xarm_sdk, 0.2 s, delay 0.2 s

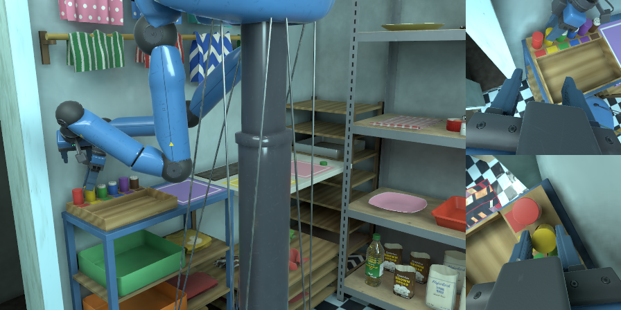R 563 188 822, 11 32 -94, 94 -35 -1, 36. L 388 309 985, 61 -36 -71, -50 -86 0, 60. Base. Camera -889 970 1323, 66 -71 -24, -74 -68 -1
right.set_servo_cartesian([562.7, 187.6, 822.0, -179.7, -20.0, 69.4])
right.set_gripper_position(327)
left.set_servo_cartesian([388.3, 309.1, 985.2, 179.6, -45.1, -29.9])
left.set_gripper_position(543)
base.move(0.0, 0.0, 0.0)

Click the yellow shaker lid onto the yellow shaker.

right.set_servo_cartesian([562.6, 187.4, 827.1, -179.7, -20.0, 69.4])
right.set_gripper_position(2)
left.set_servo_cartesian([388.1, 309.0, 985.4, 179.6, -45.1, -29.9])
base.move(-0.1, -0.1, 0.0)
